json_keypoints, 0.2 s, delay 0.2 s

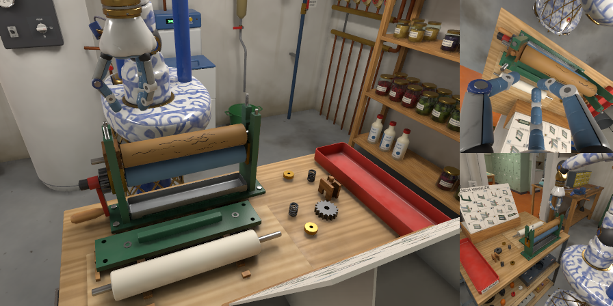R 431 -69 285, 0 2 -100, 1 100 2, 24, tips 0 -39 147, 9 5 147, -9 5 147. Base. Camera 987 -124 519, -77 34 -54, 39 92 2
{"arm": {"points": [430.8, -71.5, 405.0, 430.7, -91.1, 284.7, 431.3, -47.3, 285.5], "thumb": [0.0, -39.1, 146.5], "index": [9.0, 5.2, 146.8], "middle": [-8.9, 5.1, 146.7]}, "base": [0.0, 0.0, 0.000]}

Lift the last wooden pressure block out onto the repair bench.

{"arm": {"points": [417.7, -124.1, 378.5, 417.4, -146.5, 258.6, 417.9, -102.7, 258.5], "thumb": [0.0, -39.3, 146.6], "index": [9.1, 5.1, 146.5], "middle": [-8.8, 5.2, 146.7]}}
